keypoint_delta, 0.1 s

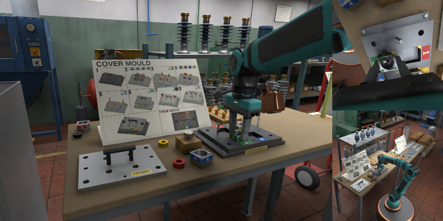R 236 267 618, 0 100 0, -40 0 92, 46. Base. Camera 315, 0 30 95, 100 -1 0

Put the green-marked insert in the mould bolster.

R500504500496499509504499490
